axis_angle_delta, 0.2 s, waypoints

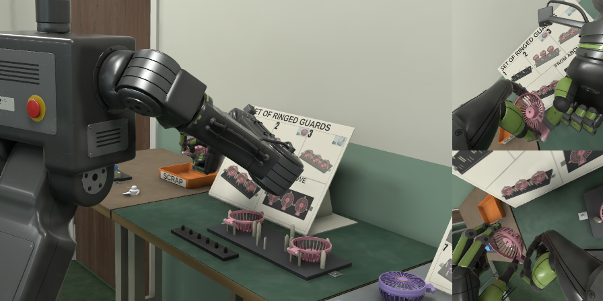R 517 37 166, -4 99 -11, 38 -9 -92, 0, tips 18 35 105, 19 56 108, 6 46 62, -10 43 56, -22 42 51. L 571 42 188, 25 -3 -97, -91 35 -24, 81, tips 12 3 125, 20 -93 127, 3 -94 126, -10 -43 56, -22 -42 51. Base. Camera -819 -929 555, 82 52 -22, 54 -84 3

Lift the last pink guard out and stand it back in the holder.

right position: -0.2 -0.8 0.2; rotation: 0.34 0.85 0.39 0.8; gripper: 0.1; thumb: 0.2 0.7 -0.2; index: 0.2 -0.9 -0.5; middle: 0.0 -0.1 0.1; ring: 0.0 -0.1 0.0; little: 0.0 0.0 0.0
left position: -0.1 -0.7 0.2; rotation: -0.93 0.02 0.38 1.2; gripper: 6.7; thumb: 1.9 -3.7 -0.2; index: -0.1 1.2 0.1; middle: 0.1 1.8 -0.1; ring: 0.0 0.0 0.0; little: 0.1 0.1 0.1
base: 0.0 0.0 0.0
